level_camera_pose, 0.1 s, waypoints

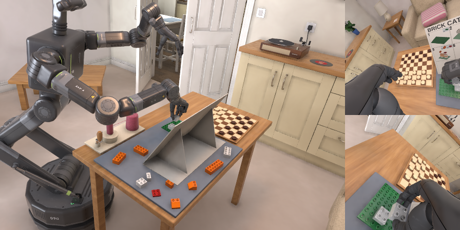R 75 686 1219, -1 100 0, 59 0 81, 27, tips 15 24 124, 24 65 126, 7 67 125, -10 43 56, -22 42 51. L 16 401 1358, 0 100 0, -100 0 5, 96, tips 15 12 123, 21 -106 124, 4 -106 125, -13 -107 122, -28 -104 102. Base. Camera 785, 4 49 87, 100 -8 0
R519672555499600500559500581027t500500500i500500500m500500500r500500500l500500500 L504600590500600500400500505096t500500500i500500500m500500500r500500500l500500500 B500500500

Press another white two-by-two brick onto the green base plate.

R524679565500600500566500575013t501512497i499492498m499497499 L504600589500600500400500504096
